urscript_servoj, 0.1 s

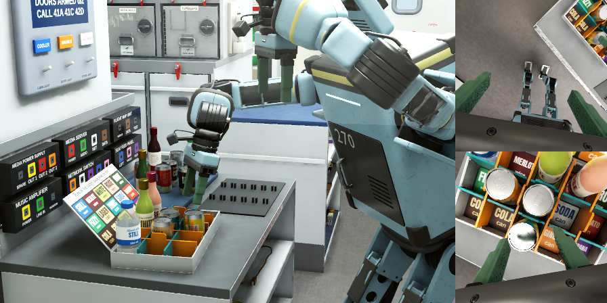R joints 102 33 -86 109 -112 86 69, 504 -116 133, 27 2 -96, 10 -100 1, 62. L joints 135 35 -72 101 118 -115 76, 401 164 435, 0 0 -100, 0 -100 0, 110. Torso joints 455. Base. Camera 916 1370 639, -31 -92 -25, -95 32 0
servoj([1.7723, 0.5819, -1.4985, 1.8937, -1.9571, 1.5063, 1.2104]) # right
rq_move(111) # right
servoj([2.3488, 0.6125, -1.2588, 1.7648, 2.0567, -2.0107, 1.3220]) # left
rq_move(0) # left
set_torso([0.455])
set_base([0.000, 0.000, 0.0000])

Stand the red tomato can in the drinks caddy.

servoj([1.7720, 0.7216, -1.4769, 1.9557, -1.9243, 1.4930, 1.1147]) # right
rq_move(97) # right
